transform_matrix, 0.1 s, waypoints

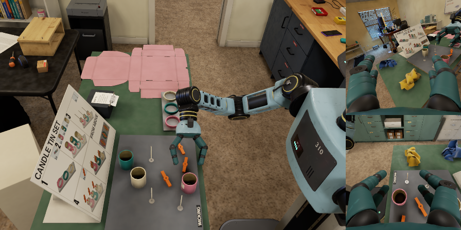R 457 -53 188, 1 84 -54, 100 -2 0, 66, tips 19 -41 131, 19 41 131, -19 41 131, -19 -41 131. L 381 309 286, 82 -55 -16, -58 -78 -24, 112, tips 19 66 131, 19 -66 131, -19 -66 131, -19 66 131. Base. Camera 557 478 920, -5 -71 -70, -100 3 5
right matrix: 0.012 1.000 0.014 0.457 0.544 -0.018 0.839 -0.053 0.839 -0.003 -0.544 0.188; gripper: 0.066; thumb: 0.019 -0.041 0.131; index: 0.019 0.041 0.131; middle: -0.019 0.041 0.131; ring: -0.019 -0.041 0.131
left matrix: -0.010 -0.576 0.818 0.381 -0.292 -0.780 -0.553 0.309 0.956 -0.244 -0.160 0.286; gripper: 0.112; thumb: 0.019 0.066 0.131; index: 0.019 -0.066 0.131; middle: -0.019 -0.066 0.131; ring: -0.019 0.066 0.131
base: 0.000 0.000 0.000

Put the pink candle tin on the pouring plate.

right matrix: -0.118 0.981 -0.155 0.440 0.605 0.195 0.772 -0.051 0.787 -0.002 -0.616 0.121; gripper: 0.065
left matrix: -0.012 -0.576 0.818 0.381 -0.292 -0.780 -0.553 0.308 0.956 -0.245 -0.159 0.286
base: 0.000 0.001 -0.001
